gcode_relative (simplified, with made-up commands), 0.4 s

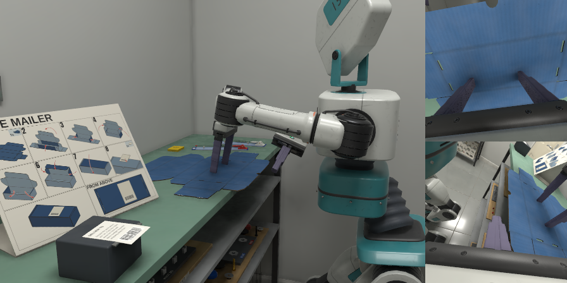R 315 -163 852, 21 82 -53, 93 0 36, 0. L 496 -56 877, 18 0 -98, 0 100 0, 108. Base. Camera 20 1237 1249, 35 -91 -20, -93 -36 -1

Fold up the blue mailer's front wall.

T1 G91 G1 X20.5 Y0.2 Z18.1 A-0.2 B-0.4 C0.2 S0.1
T2 G91 G1 X0.0 Y0.0 Z0.0 A0.0 B0.0 C0.0 S108.0
